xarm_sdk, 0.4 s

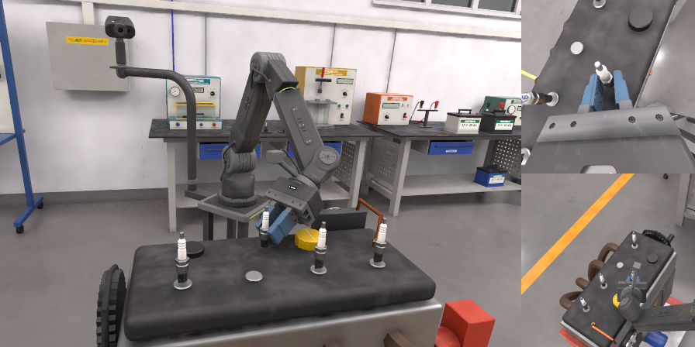R 376 322 32, 79 -21 -58, -26 -97 0, 20. Camera 898 594 330, -83 -47 -30, -51 86 5
arm.set_servo_cartesian([376.4, 322.2, 31.8, -180.0, -54.9, -15.2])
arm.set_gripper_position(180)

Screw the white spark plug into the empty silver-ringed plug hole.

arm.set_servo_cartesian([376.4, 322.2, 28.8, -179.9, -54.8, -15.2])
arm.set_gripper_position(433)
